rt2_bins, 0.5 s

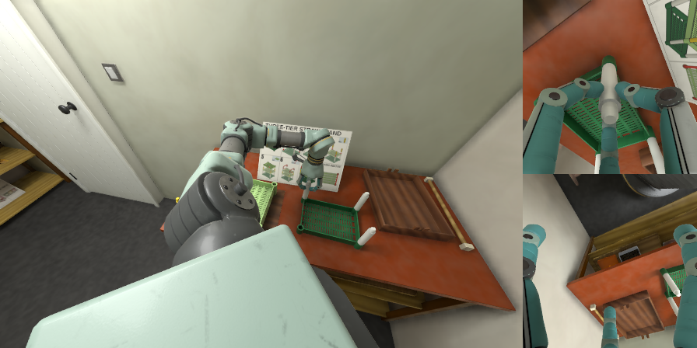R 428 -143 322, 0 0 -100, 0 100 0, 142, tips 0 -82 147, 71 41 147, -71 41 147. L 432 456 115, 1 0 -100, 61 79 1, 15, tips 0 15 144, 13 -8 144, -14 -9 144. Base. Head 67 46. Camera 52 72 700, 27 65 -71, 92 -38 0

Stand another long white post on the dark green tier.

0 129 128 128 128 128 128 0 128 128 128 128 128 128 128 128 128 130 127 139 128 128 128 255 128 147 141 151 114 149 105 113 150 128 128 128 128 128
